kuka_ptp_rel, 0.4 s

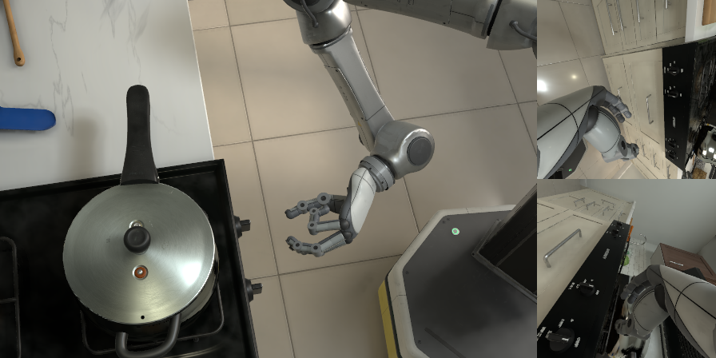R joints 31 79 -105 124 -61 -88 66, 433 -411 956, 68 -67 -30, 73 66 20, 39, tips 14 23 134, 26 78 136, 7 78 136, -11 44 71. L joints 29 55 -43 95 114 -47 75, 584 177 917, -18 -98 0, -49 9 87, 50, tips 13 -18 134, 26 -84 136, 7 -84 136, -11 -43 71. Torso joints 813. Base. Camera 829 -215 2105, -35 -23 -91, -63 77 5

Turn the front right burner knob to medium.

R: PTP_REL {A1 -6.58, A2 -7.02, A3 -2.77, A4 -16.37, A5 -10.58, A6 -4.43, A7 -2.24}
R: GRIP(38.8)
L: PTP_REL {A1 -0.05, A2 -0.13, A3 -0.01, A4 -0.20, A5 0.00, A6 -0.03, A7 -0.18}
SET_torso({t1 1.4})
